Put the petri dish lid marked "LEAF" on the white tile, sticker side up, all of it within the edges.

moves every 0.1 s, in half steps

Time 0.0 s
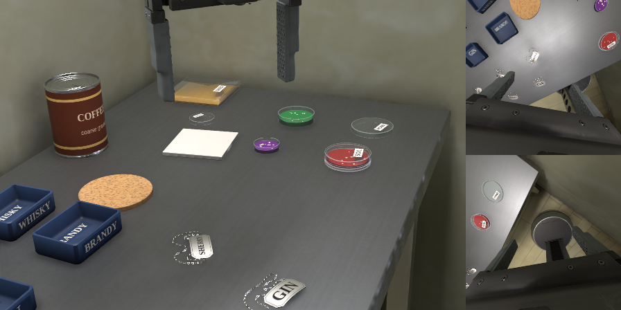C525 R588563461500600500593500536110e656533434 L497554404500600500593500536110e469461357

L500500500500500500460
L499502511500500500460
L496508532501500502460
L494514563503500500464
L490522593504500502500
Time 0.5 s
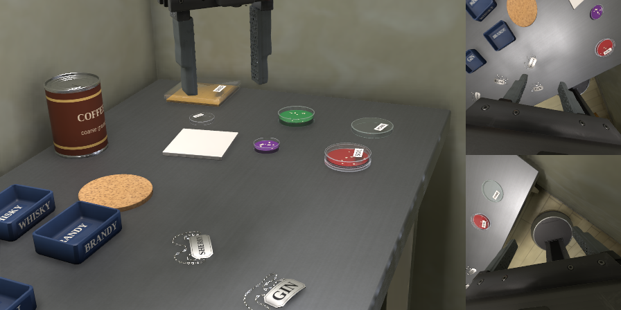C525 R588563461500600500593500536110e656533434 L496556412500600501593500536055e469463361

L486526612504500502500
L486530621504500502500
L486530621504500502500
L487530617505500503500
L486532615505500503500e527526590
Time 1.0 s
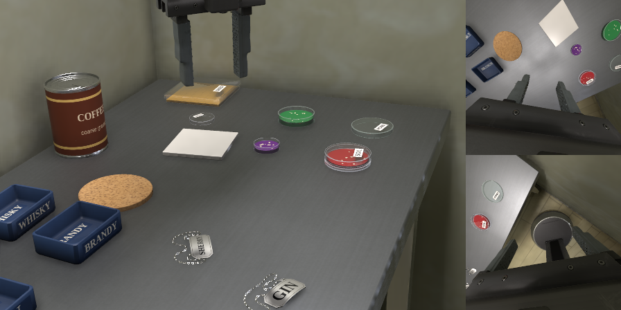C525 R588563461500600500593500536110e656533434 L493564440499600504593500536054e473472383

L484534617505500503500e533522593
L486536618505500503500
L486538618505500503500
L486540615505500503500
L486542612505500503500
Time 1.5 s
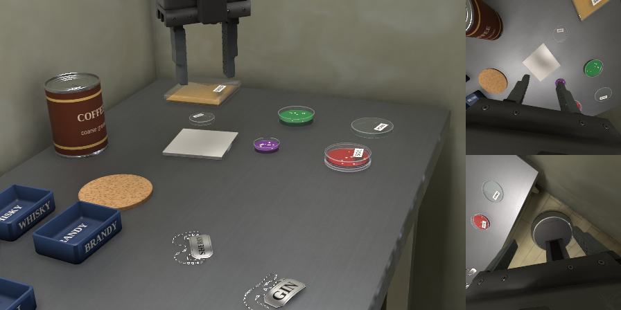C525 R588563461500600500593500536110e656533434 L489573468497600508593500536054e482478406

L486546610505500503500
L488550608
L488550590505500503500e595516603
L493540562e584512578
L491532539e577512558
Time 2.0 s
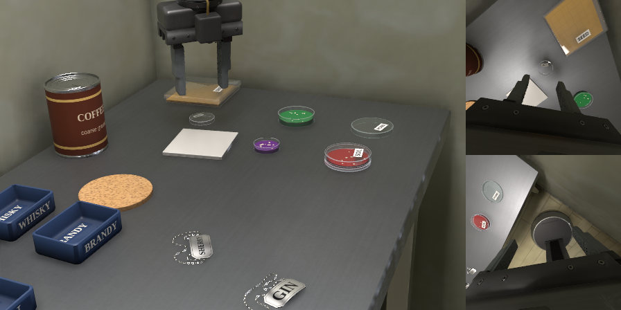C525 R588563461500600500593500536110e656533434 L486583488497599510593500536054e503483430

L495534525e599528560
L492528528505500503500e598532550
L494524526e563528524
L496516517e521514503
hold
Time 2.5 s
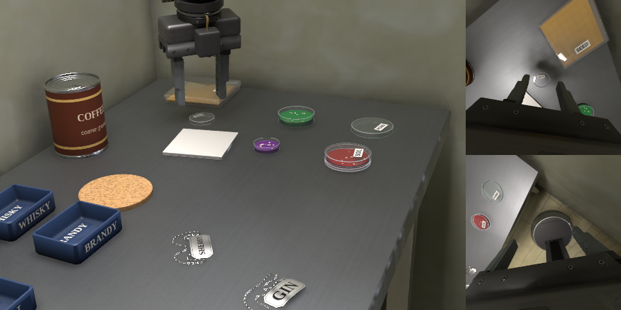C525 R588563461500600500593500536110e656533434 L485589494495599513593500536054e519489439

hold
hold
hold
hold
hold
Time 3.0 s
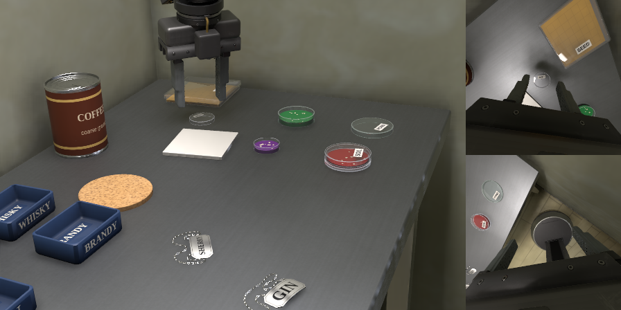C525 R588563461500600500593500536110e656533434 L485590494495599513593500536054e519489439

Le490494498
Le483490496
L499502498e483488496
L499512498e506510498
L497520497e531534497
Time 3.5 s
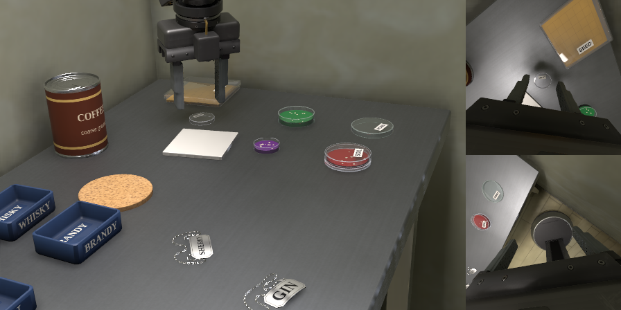C525 R588563461500600500593500536110e656533434 L485591493495599513593500536054e517488438

L498524501e539546493
L498524501e524536488
L502520499e514528488
L502516496501500502500e512524490
Le513518494
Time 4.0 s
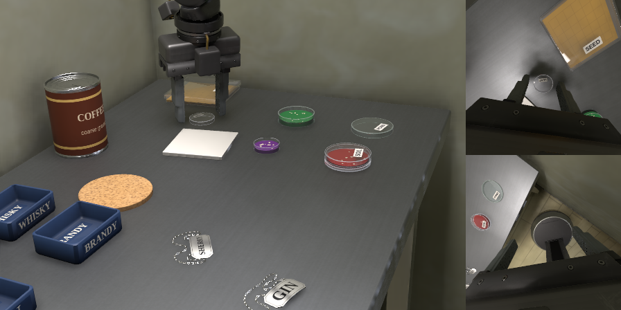C525 R588563461500600500593500536110e656533434 L485596493495599513593500536054e523496436

L500504500
hold
L500500500500500500481
hold
hold
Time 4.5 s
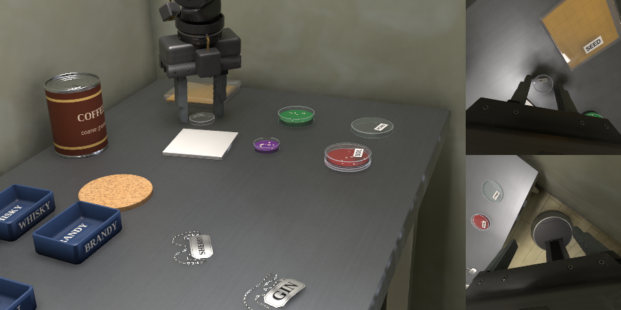C525 R588563461500600500593500536110e656533434 L485596493494599513593500536039e524497436

hold
hold
L497490500e492486507
L496476498e478462514
L498470491e454446511
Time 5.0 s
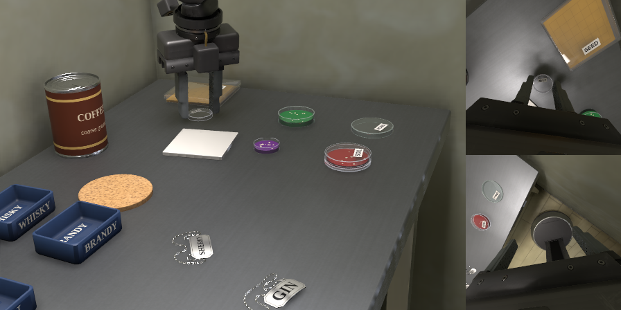C525 R588563461500600500593500536110e656533434 L484594493494599514593500536038e522494437

L501470486e438446498
L505476490
hold
hold
hold
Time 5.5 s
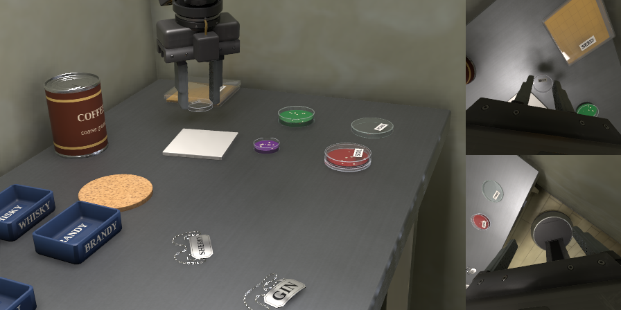C525 R588563461500600500593500536110e656533434 L485590492495599513593500536038e513486436

L500500484
L500498466
L497496442
L500498426500500497500
L500502421
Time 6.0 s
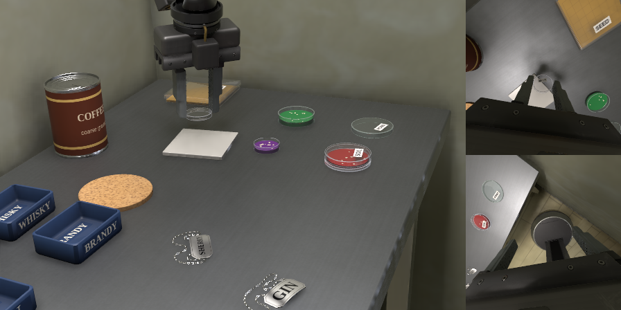C525 R588563461500600500593500536110e656533434 L484590480494599513593500536038e498482426

L502510429
L503518445
L501526462
L501524480
L501520492
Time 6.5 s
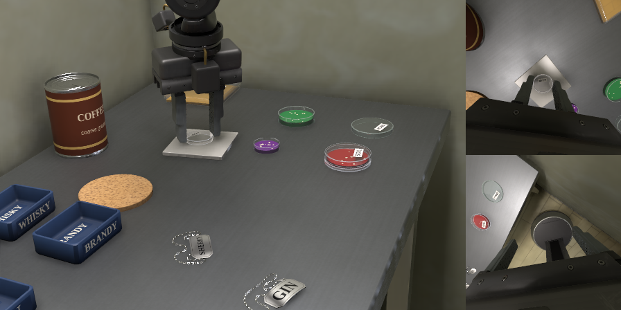C525 R588563461500600500593500536110e656533434 L485594470495599513593500536038e491483416

L499510498
hold
hold
hold
L500506500500502500516
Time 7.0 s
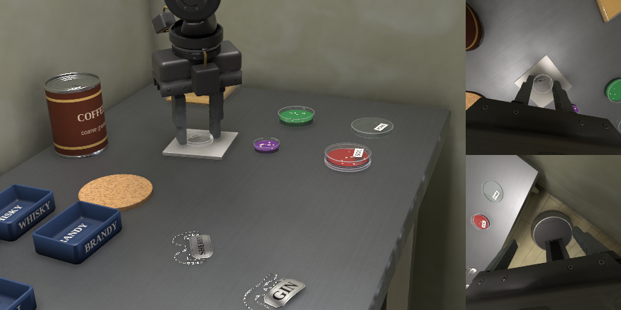C525 R588563461500600500593500536110e656533434 L485595470495599513593500536038e491483416

hold
hold
hold
hold
hold
hold
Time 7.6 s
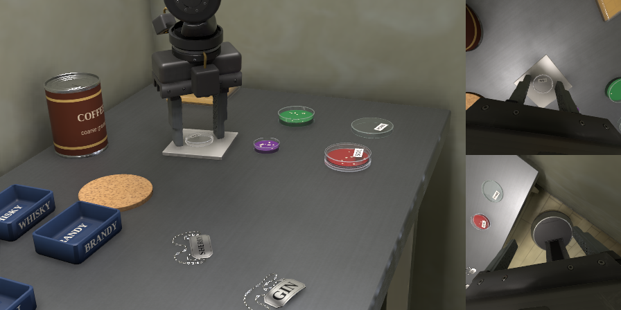C525 R588563461500600500593500536110e656533434 L485595470495599513594500535055e491484416

L500502497
L500498497
L500478497
L499452498e474460491
L500418497
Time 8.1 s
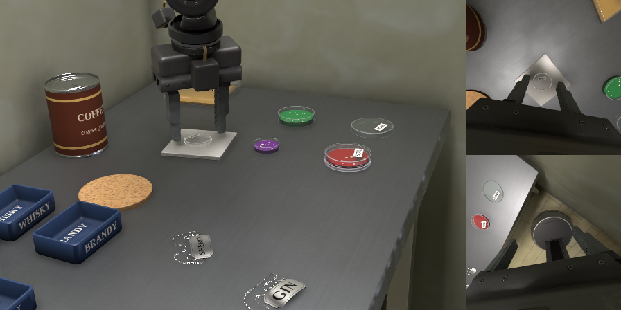C525 R588563461500600500593500536110e656533434 L485592470495599513594500535055e489481415

L505400493
L505410493
L503436492
L502468496
hold
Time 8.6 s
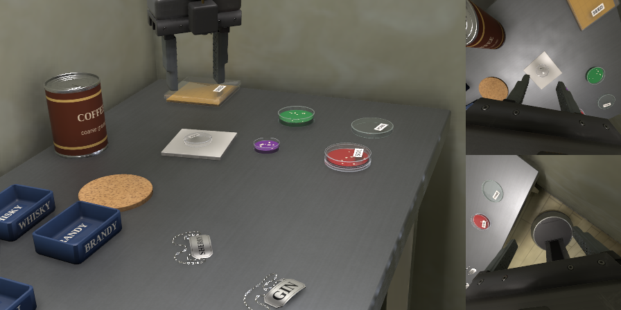C525 R588563461500600500593500536110e656533434 L485574468495599514594500535055e481469410

L501498502
hold
hold
hold
hold
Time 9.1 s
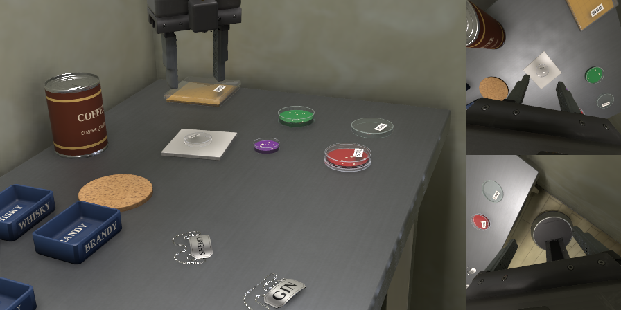C525 R588563461500600500593500536110e656533434 L485574468495599513594500535055e481469410

hold
hold
hold
hold
hold
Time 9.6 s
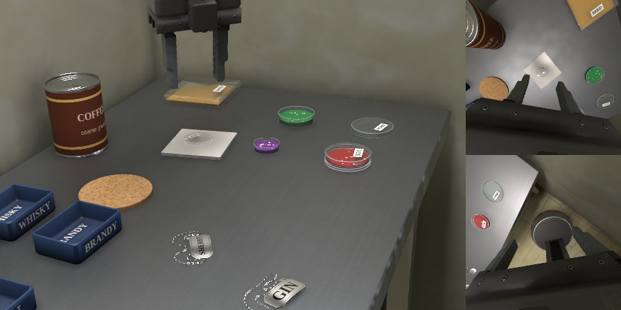C525 R588563461500600500593500536110e656533434 L485574468495599513594500535055e481469410

hold
hold
hold
hold
hold
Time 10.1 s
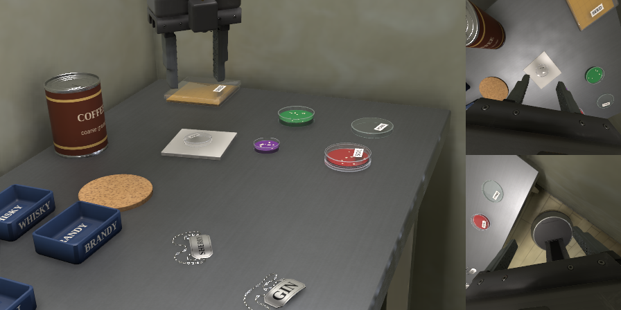C525 R588563461500600500593500536110e656533434 L485574468495599513594500535055e481469410

done
